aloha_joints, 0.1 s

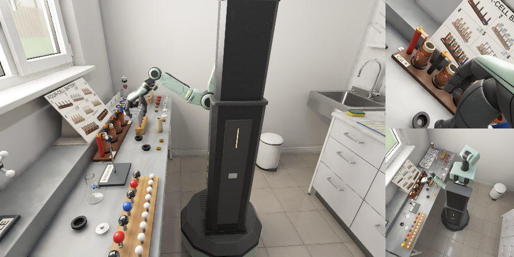R joints -82 10 112 11 -85 -15, 94 534 176, 0 1 -100, -18 98 1, 56, tips 19 19 148, 31 93 150, 8 94 150, -13 48 80. Torso joints 739. Base. Camera -1045 278 627, 90 -6 -44, -6 -100 1
[-1.438, 0.169, 1.949, 0.186, -1.485, -0.269, 0.48, 0.019, 0.019, 0.148, 0.031, 0.093, 0.150, 0.008, 0.094, 0.150, -0.013, 0.048, 0.080, 0.739, 0.000, 0.000, 0.000]

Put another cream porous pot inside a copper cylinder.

[-1.336, 0.098, 2.021, 0.242, -1.514, -0.353, 0.48, 0.019, 0.019, 0.148, 0.031, 0.093, 0.150, 0.008, 0.093, 0.150, -0.013, 0.048, 0.080, 0.739, 0.000, 0.000, 0.001]
